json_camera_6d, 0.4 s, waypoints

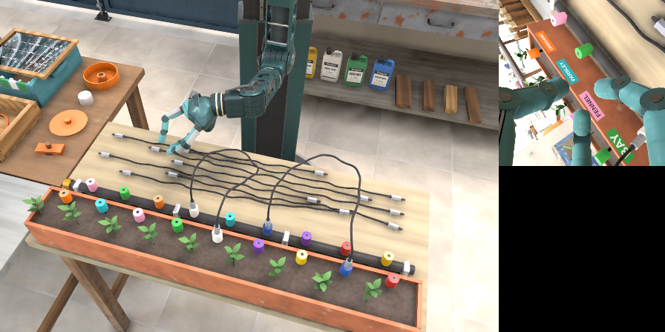R -207 -56 1101, -71 67 22, 70 68 20, 29, tips 0 -23 152, 20 11 152, -20 12 152. Base. Camera 982, 0 -63 -78
{"arm": {"position": [-0.207, -0.056, 1.101], "rotation": [0.017, -0.296, 0.955, 0.701, 0.684, 0.200], "gripper": 0.029, "thumb": [0.000, -0.023, 0.152], "index": [0.020, 0.011, 0.152], "middle": [-0.020, 0.012, 0.152]}, "base": [0.000, 0.000, 0.000]}

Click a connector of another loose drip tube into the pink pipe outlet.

{"arm": {"position": [-0.248, -0.038, 1.166], "rotation": [-0.118, -0.708, 0.697, 0.653, 0.474, 0.591], "gripper": 0.029, "thumb": [0.000, -0.023, 0.153], "index": [0.021, 0.012, 0.153], "middle": [-0.020, 0.012, 0.152]}, "base": [0.000, 0.000, 0.000]}
